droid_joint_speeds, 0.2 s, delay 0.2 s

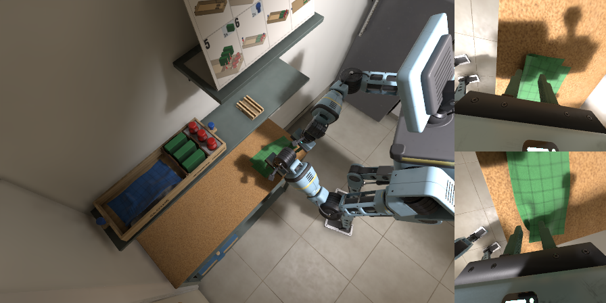R joints 105 5 -93 87 -121 76 14, 518 73 773, 28 12 -95, 92 -33 23, 33. L joints 61 11 -13 95 18 -109 -93, 580 230 770, 22 -5 -97, 92 -32 23, 34. Torso joints 367. Base. Camera 521 746 1978, 23 -38 -90, -90 -43 -4

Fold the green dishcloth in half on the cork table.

[-0.13, 0.01, 0.08, -0.24, 0.24, -0.15, -0.31, 0.73, 0.14, -0.05, -0.06, -0.40, 0.02, -0.05, -0.03, 0.69, 0.000, 0.000, 0.000, 0.00]
